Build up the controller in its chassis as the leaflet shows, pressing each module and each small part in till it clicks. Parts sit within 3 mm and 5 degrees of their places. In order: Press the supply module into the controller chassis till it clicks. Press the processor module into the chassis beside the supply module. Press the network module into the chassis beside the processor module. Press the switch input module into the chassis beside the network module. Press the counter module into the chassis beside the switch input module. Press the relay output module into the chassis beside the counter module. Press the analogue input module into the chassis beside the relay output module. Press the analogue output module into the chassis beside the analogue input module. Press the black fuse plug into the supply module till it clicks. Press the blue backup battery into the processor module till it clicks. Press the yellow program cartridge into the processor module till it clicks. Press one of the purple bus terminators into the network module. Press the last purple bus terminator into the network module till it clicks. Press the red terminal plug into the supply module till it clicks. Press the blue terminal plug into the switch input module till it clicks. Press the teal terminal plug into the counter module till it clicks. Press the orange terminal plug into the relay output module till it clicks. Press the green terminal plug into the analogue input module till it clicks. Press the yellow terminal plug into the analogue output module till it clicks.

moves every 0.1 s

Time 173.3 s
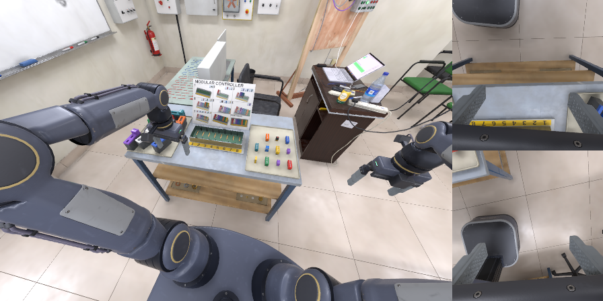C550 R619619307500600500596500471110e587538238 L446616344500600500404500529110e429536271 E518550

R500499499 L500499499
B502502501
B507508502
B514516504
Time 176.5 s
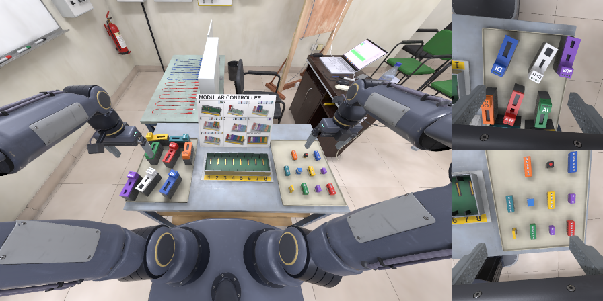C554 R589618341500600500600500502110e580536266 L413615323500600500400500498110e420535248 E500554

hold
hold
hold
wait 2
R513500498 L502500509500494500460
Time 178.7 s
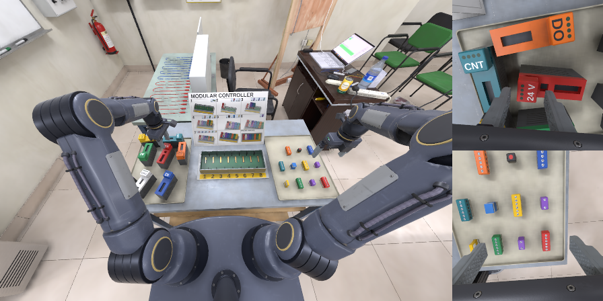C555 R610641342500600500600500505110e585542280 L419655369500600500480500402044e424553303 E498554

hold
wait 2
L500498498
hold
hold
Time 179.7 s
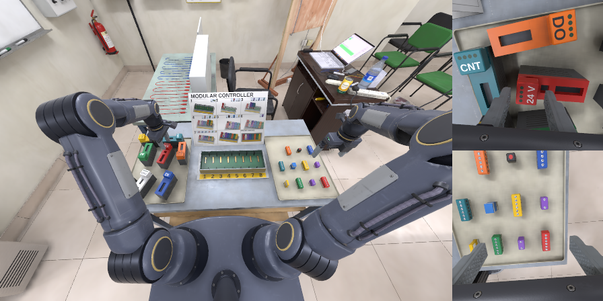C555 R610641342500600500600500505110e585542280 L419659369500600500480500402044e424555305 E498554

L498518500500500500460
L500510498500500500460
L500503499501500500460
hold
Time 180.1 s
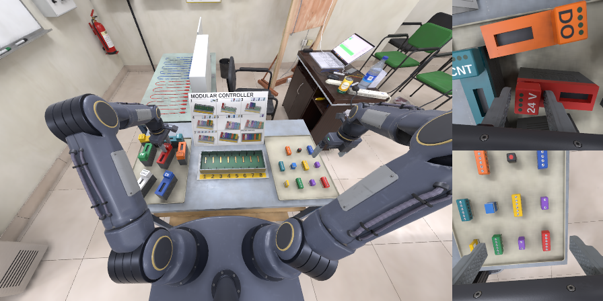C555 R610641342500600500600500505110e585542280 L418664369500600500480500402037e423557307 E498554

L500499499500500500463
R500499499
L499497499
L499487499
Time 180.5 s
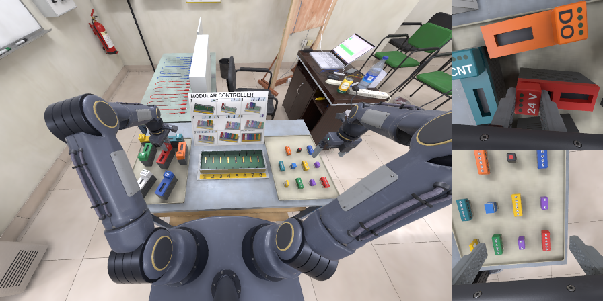C555 R610641342500600500600500505110e585542279 L418664369500600500480500402029e424557307 E498554

L500474499
L502459499500499500500
L505450498500497500500
L518449497500495500500
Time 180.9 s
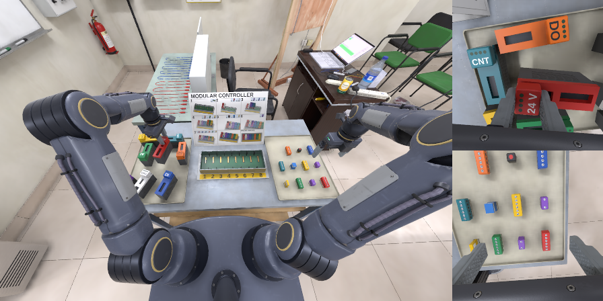C555 R610641342500600500600500505110e585542279 L420647368500600500483500402029e425551301 E498554

L533453496500494500500
L548466494500494500500
L555478493500493500500
L561488492500493500500
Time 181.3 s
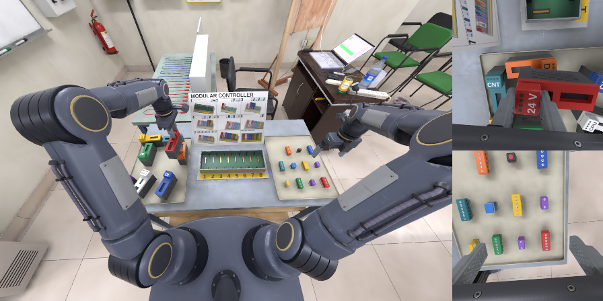C555 R610641342500600500600500505110e585542280 L437635367500600501490501400029e432545295 E498554

L561493492500493500500
L558497492500494500500
L553499493500494500500e520501504
L543503494499495500500e517502506
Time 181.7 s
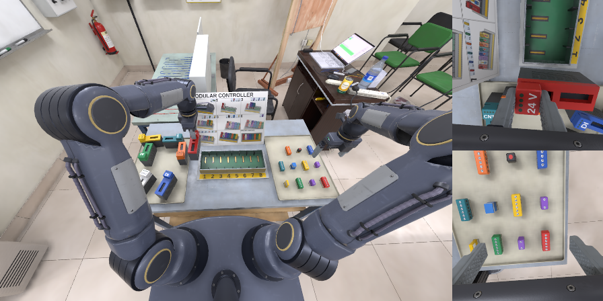C555 R610641342500600500600500505110e584542280 L463634364500600501501501400029e442543295 E498554

L529505495499496499500
L514504497500498499500
L504501498
hold
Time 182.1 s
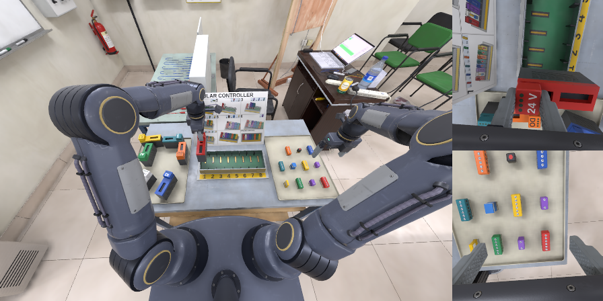C555 R610641342500600500600500505110e584542280 L469636364500600501504501400029e445544296 E498554

hold
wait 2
L500510499
L500522498499500500500
L499533498
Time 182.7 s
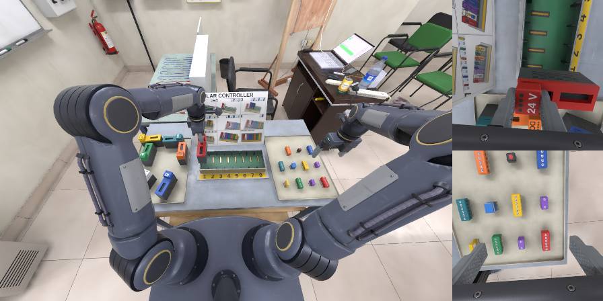C555 R610641342500600500600500505110e584542280 L469640363500600500504500400029e446545298 E498554

L499535499
L499531499
L499525499
L499522499
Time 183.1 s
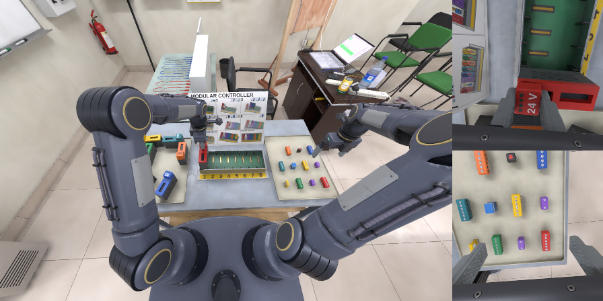C555 R610641342500600500600500505110e584542280 L469653363500600500504500400029e448549303 E498554

L500524499501500500500
L500524499502500500500
L499523499
L499518499502500500500
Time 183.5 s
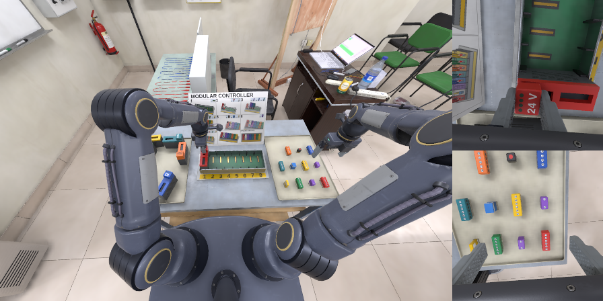C555 R610641342500600500600500505110e584542280 L469662364500600500504500400029e449552307 E498554

hold
L499504499501500500500
L499499499500500500500
L499498499499500500500
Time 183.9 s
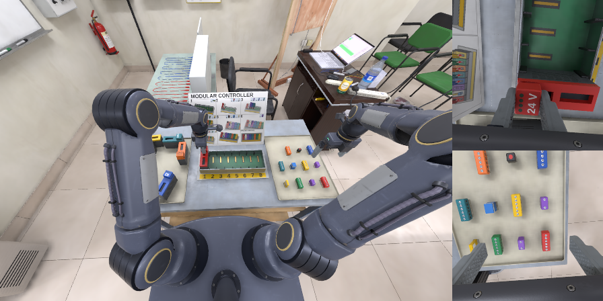C555 R610641343500600500600500505110e584542280 L469662364500600501504501400029e449552307 E498554

hold
hold
hold
L499499499499500500513
hold
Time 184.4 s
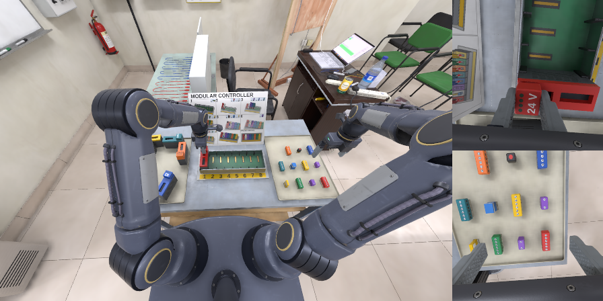C555 R610641342500600500600500505110e584542280 L469662363500600501504501400029e449552307 E498554

hold
hold
L500497498500500500500
L500485498
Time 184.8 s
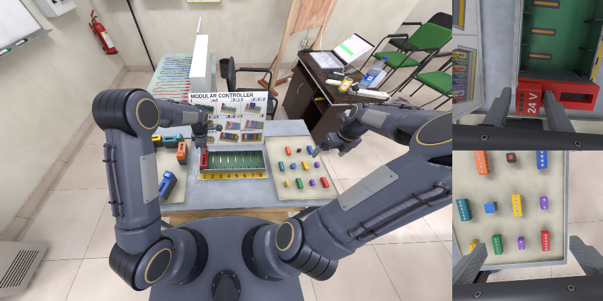C555 R610641342500600500600500505110e584542280 L469661363500600500504500400042e449552307 E498554

L497471497
L483465491500503500500
L468469483500507500500
L453482476500508500500
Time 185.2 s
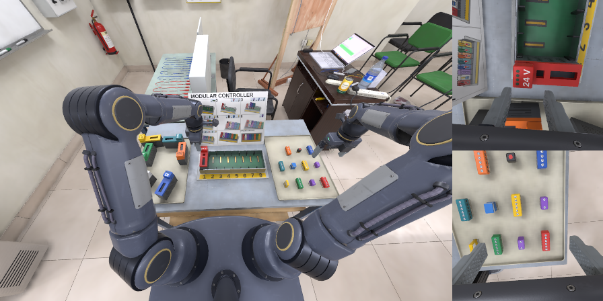C555 R610641342500600500600500505110e584542280 L463649360500600501499501400042e443546299 E498554

L446492472500508500500
L443499470499509500500
L443500470499509500500
L442500470500509501500
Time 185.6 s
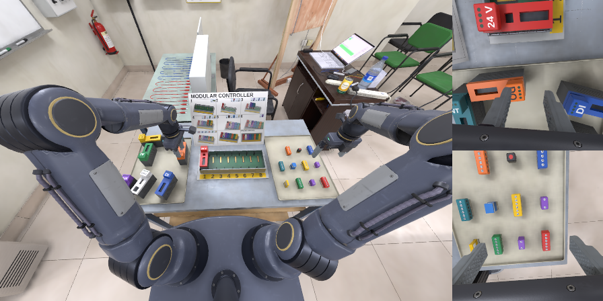C555 R610641342500600500600500505110e585542280 L441648349500600500487500401042e431541288 E498554

L444499470500508501500
L443499470500508500500
L445500471499508500500
L446504472499508500500
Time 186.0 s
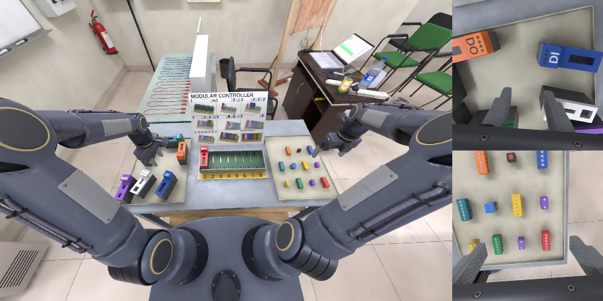C555 R610641342500600500600500505110e585542280 L418648337500600500475500403042e421538277 E498554

L453509475500508500500
L466516482500506501500
L480519489500505501500
L492514495
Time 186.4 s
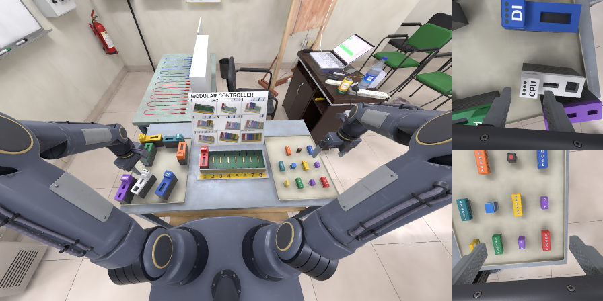C555 R610641342500600500600500505110e585542280 L403653329500600500466500406042e417540275 E498554

hold
hold
hold
hold
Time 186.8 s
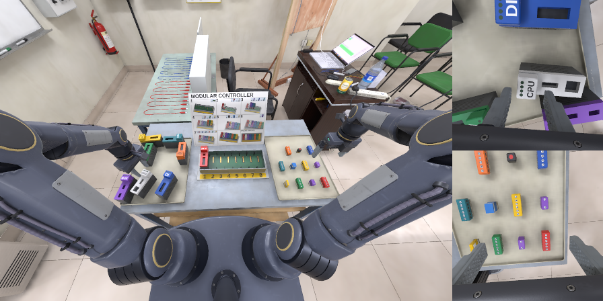C555 R610641342500600500600500505110e585542280 L403655329500600500466500406042e417540276 E498554

L501510500
L501520500
L501523499
L500518499500500499460
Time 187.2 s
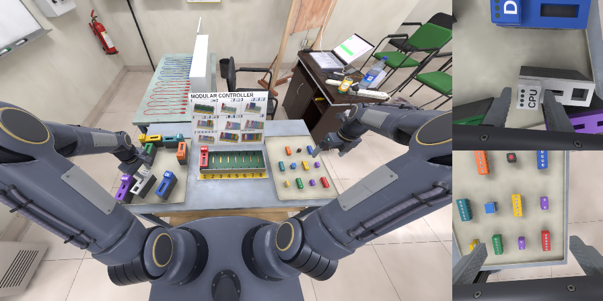C555 R610641342500600500600500505110e585542280 L403662329500600500466500406042e416542280 E498554

L500511498500500500460
L500503499501500500460
L501500499501500500467
L500497499
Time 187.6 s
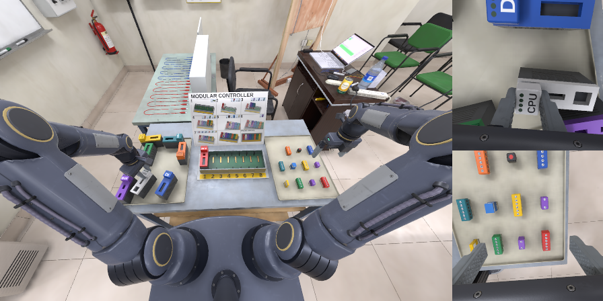C555 R610641342500600500600500505110e585542280 L403664329500600500466500406029e415543282 E498554

L500487499
L501473500500499500500
L506459502500497500500
L513451505500495500500
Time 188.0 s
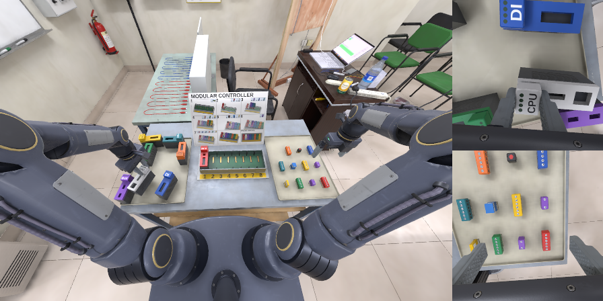C555 R610641342500600500600500505110e585542280 L405652329500600500468500405029e417540276 E498554

L527450512500493500500
L540458517500493500500
L550469522500493500500e509498502
L555478525500493500500e510501512
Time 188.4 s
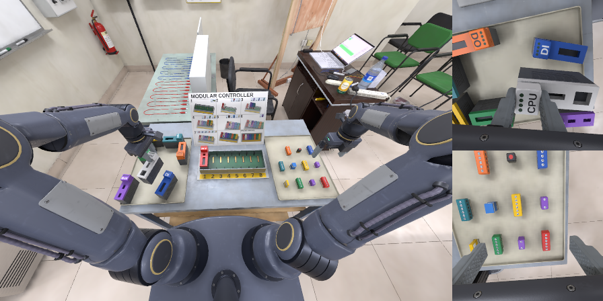C555 R610641342500600500600500505110e585542280 L422636337500600500478500402029e421536270 E498554

L558487526500493500500
L559492526500493500500
L558496525500493500500
L559497525500492499500
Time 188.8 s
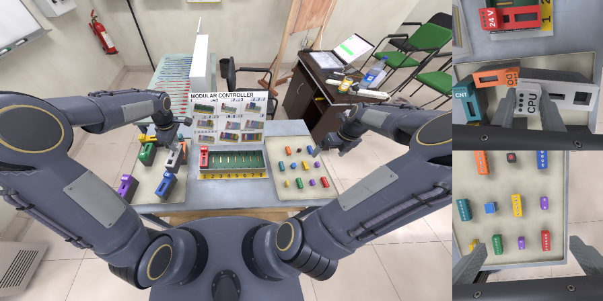C555 R610641342500600500600500505110e584542280 L446633348499600500488500401029e428537280 E498554

L559499525500492499500
L559499525500493500500
L555499524500494500500
L552499522501494499500
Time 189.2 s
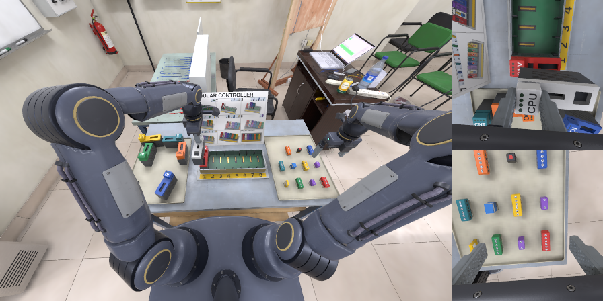C555 R610641342500600500600500505110e584542280 L469633359500600499499499400029e441541292 E498554

L541503517501494499500
L529506512500496500500
L513505506500498500500
L503501501
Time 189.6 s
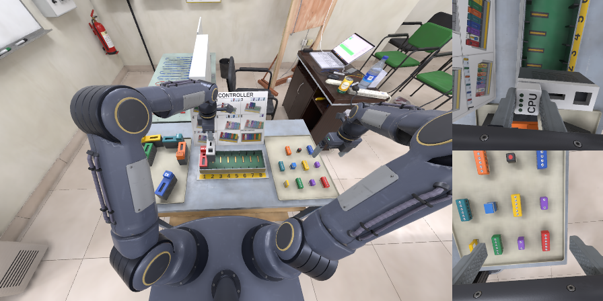C555 R610641342500600500600500505110e584542279 L480636364500600500504500400029e449545298 E498554

hold
hold
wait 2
L498499499
hold
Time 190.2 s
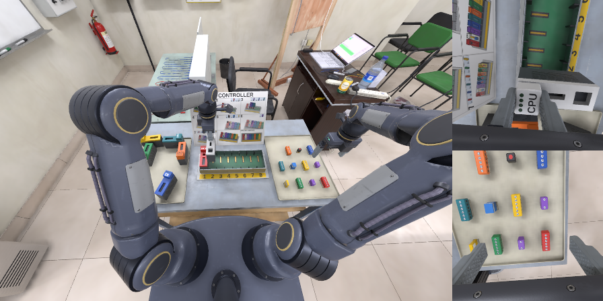C555 R610641342500600500600500505110e584542280 L480636364500600500504500400029e449545298 E498554

hold
hold
L498509499499500500500
L498521499
L498532499
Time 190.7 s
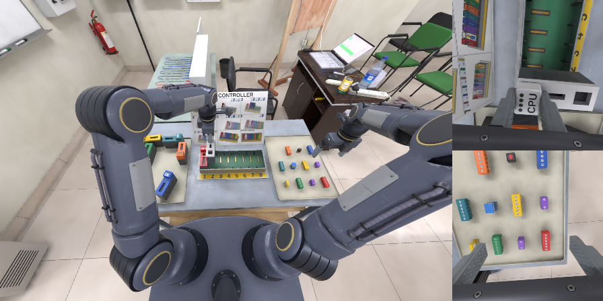C555 R610641342500600500600500505110e584542280 L479641364500600499504499400029e450547300 E498554

L499535499
L499531498
L499525498
L499522499
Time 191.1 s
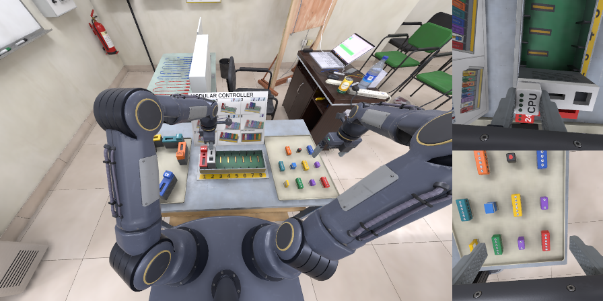C555 R610641342500600500600500505110e584542280 L479654364500600500504500400029e452551305 E498554

L499524499501500500500
L499524499
L499522500502500500500
L499518500
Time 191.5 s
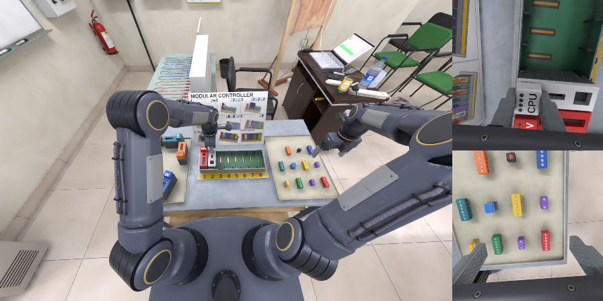C555 R610641342500600500600500505110e584542280 L479662364500600500504500400030e453554309 E498554

hold
L498504500
L498499499500500500500
L499498499
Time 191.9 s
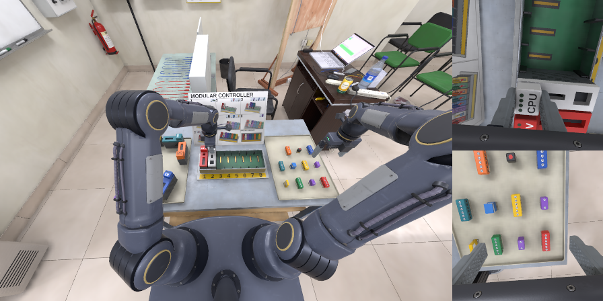C555 R610641343500600500600500505110e584542280 L479661364500600500504500400029e453554308 E498554

hold
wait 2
L499498499500500500513
hold
hold
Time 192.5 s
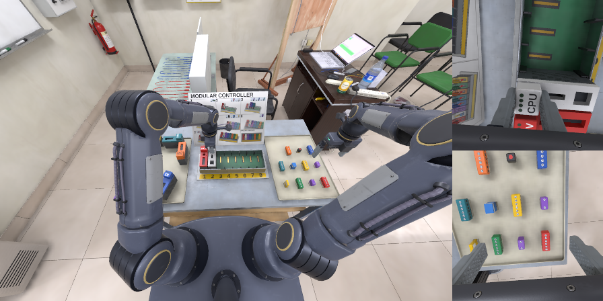C555 R610641342500600500600500505110e584542279 L479661364500600500504500400029e453554308 E498554

hold
hold
hold
L499497499
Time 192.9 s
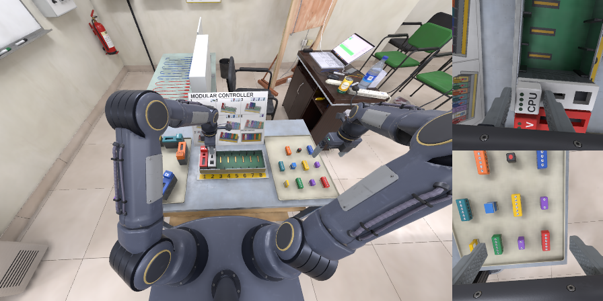C555 R610641342500600500600500505110e584542280 L479661364500600500504500400042e453554308 E498554

L499485499
L496471498e490490490
L481466491
L463471484500501500500
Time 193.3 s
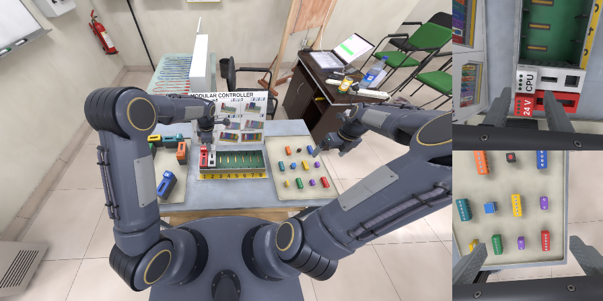C555 R610641342500600500600500505110e584542279 L474650362500600500504500400042e449549303 E498554

L448482478
L442493476499502500500
L440499474499502500500
L439500474500502500500
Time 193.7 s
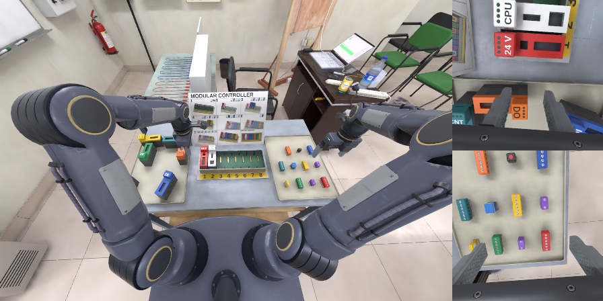C555 R610641342500600500600500505110e584542280 L452647352500600500501500400042e436542293 E498554

L440500474500502500500
L438500474
L439499474500502500500
L439499474
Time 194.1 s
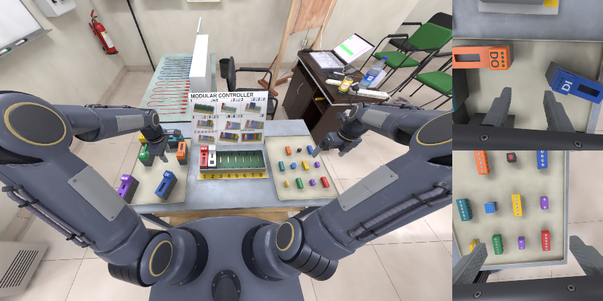C555 R610641342500600500600500505110e585542280 L430647343500600500499500400042e425539282 E498554

L439499473500502501500
L440500474
L440500475500502500500
L440500475
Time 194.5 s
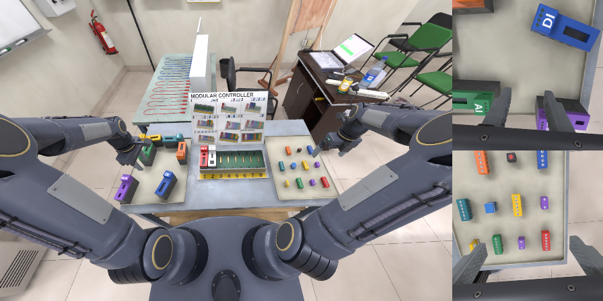C555 R610641342500600500600500505110e585542280 L402647331500600501496501400042e418539273 E498554

L442503475500502500500
L448508477
L463515484
L479520491500501501500
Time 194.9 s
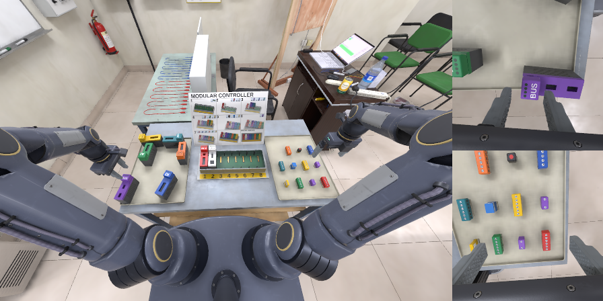C555 R610641343500600500600500505110e585542280 L384652323501600501494501400042e413540272 E498554

L490515495
L497506497
hold
hold
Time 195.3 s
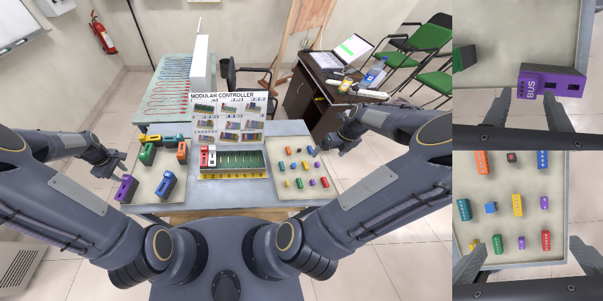C555 R610641342500600500600500505110e585542280 L382655322500600500493500400042e412542274 E498554

hold
hold
L501499500
hold
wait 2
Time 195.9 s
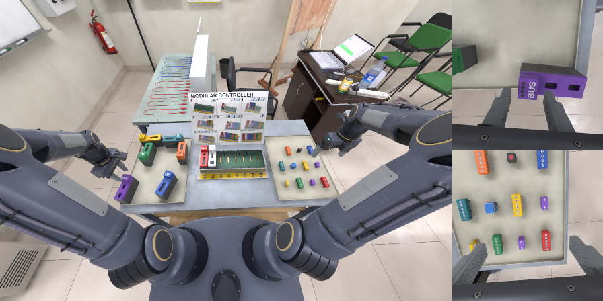C555 R610641342500600500600500505110e585542280 L383655323500600500493500400042e412542274 E498554

L501510499
L501520499
L501523499
L500518499500500500460
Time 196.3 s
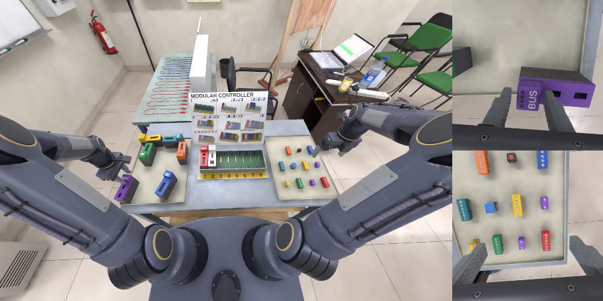C555 R610641342500600500600500505110e585542280 L383661323500600500493500400042e410544278 E498554

L500510499500500500460
L500503499500500500460
hold
hold
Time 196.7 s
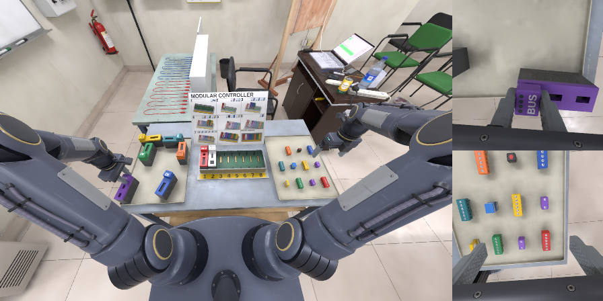C555 R610641342500600500600500505110e585542280 L383664323500600500494500400030e410545280 E498554

L500499499500500500470
L500497499
L500486499
L501472500
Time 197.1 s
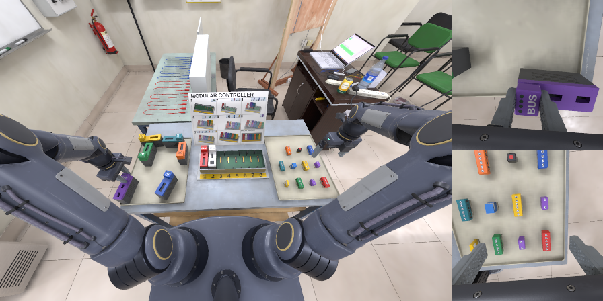C555 R610641342500600500600500505110e585542280 L383661322500600500494500400029e410544279 E498554

L506457502
L515448505500499500500
L531450511
L544459516500498500500
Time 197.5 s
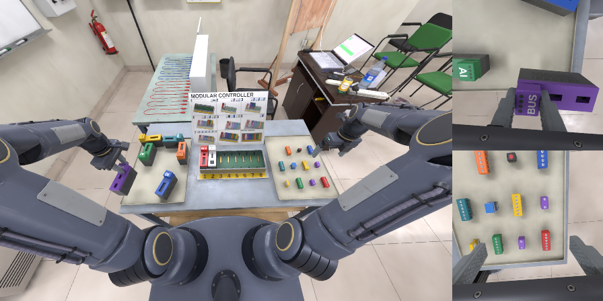C555 R610641342500600500600500505110e585542280 L392641326500600500495500400029e416538268 E498554

L553471519
L559479521500498500500
L562487522
L562493523500499499500
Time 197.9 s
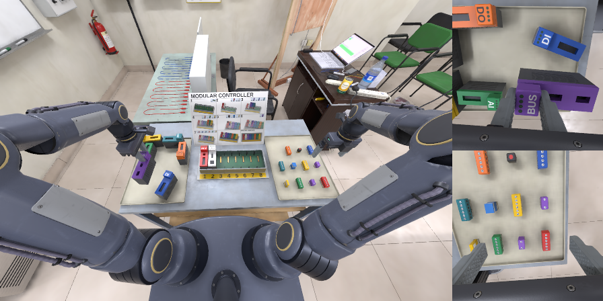C555 R610641342500600500600500505110e585542280 L416634335499600500497500400029e420536267 E498554

L563497523500499499500
L563498523500498500500e513503526
L562498522500498500500
L562499522
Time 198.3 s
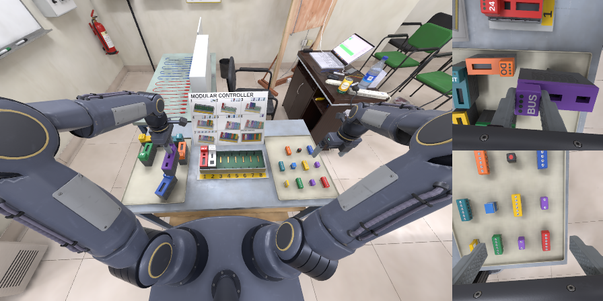C555 R610641342500600500600500505110e585542280 L441633345500600500500500400029e425537277 E498554

L562499522500499499500
L562499522500498500500
L562499522
L561499522500499500500
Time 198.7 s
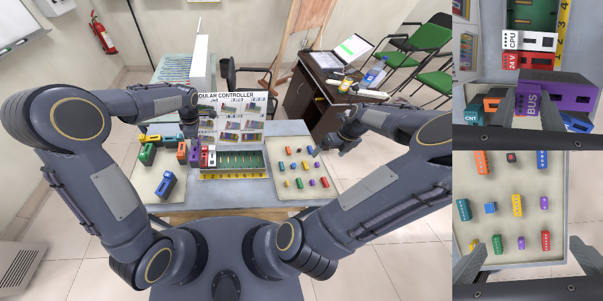C555 R610641342500600500600500505110e584542280 L467633355499600499502499400029e437540289 E498554

L559499522501499499500
L554500520501499499500
L544503515
L531506510500499500500
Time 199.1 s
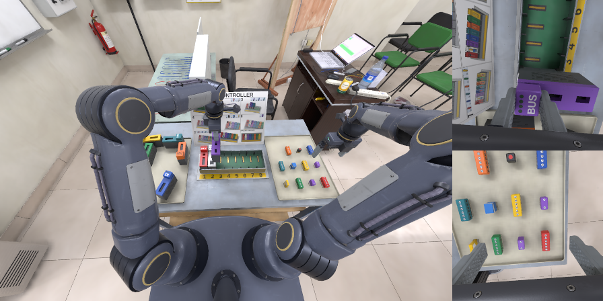C555 R610641342500600500600500505110e584542280 L486634363500600500503500400029e450546299 E498554

L514504505
hold
hold
hold
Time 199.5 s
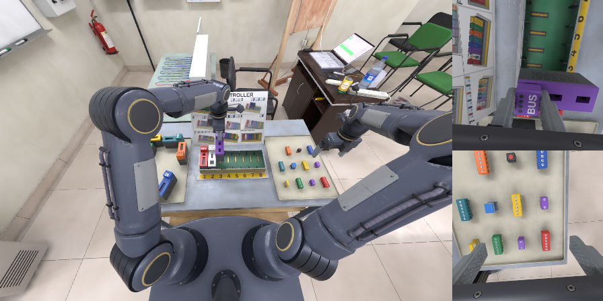C555 R610641342500600500600500505110e584542280 L490636364500600500504500400029e453548301 E498554

L499499499
hold
hold
L498499499
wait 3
L499508498
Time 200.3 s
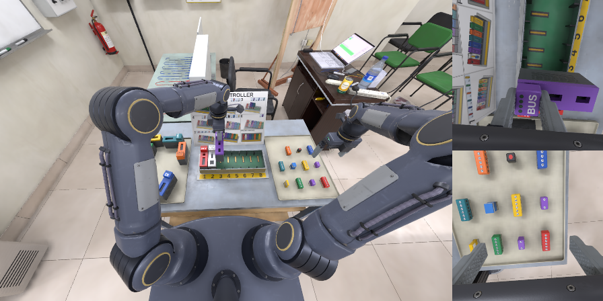C555 R610641342500600500600500505110e584542280 L490636364500600500504500400029e453548301 E498554

L499520498
L499531499
L499535499
L499532499
